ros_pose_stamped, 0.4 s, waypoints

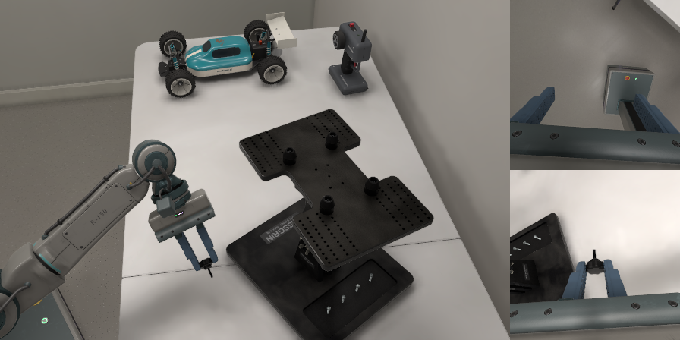R 522 -526 886, 5 -61 -79, -94 24 -24, 24. L 450 378 1186, 0 0 -100, 0 -100 0, 110. Camera 300 -1018 1691, 39 56 -73, 81 -58 -1
right_pose: {position: {x: 0.5224, y: -0.5260, z: 0.8860}, orientation: {x: 0.551, y: -0.770, z: 0.276, w: 0.167}}
right_gripper: {position: 0.0239}
left_pose: {position: {x: 0.4504, y: 0.3782, z: 1.1859}, orientation: {x: -1.000, y: 0.000, z: 0.001, w: 0.000}}
left_gripper: {position: 0.1100}

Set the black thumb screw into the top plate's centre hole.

right_pose: {position: {x: 0.5623, y: -0.5884, z: 1.0326}, orientation: {x: 0.498, y: -0.842, z: 0.206, w: -0.017}}
right_gripper: {position: 0.0002}
left_pose: {position: {x: 0.4504, y: 0.3780, z: 1.1860}, orientation: {x: -1.000, y: 0.000, z: 0.000, w: 0.000}}
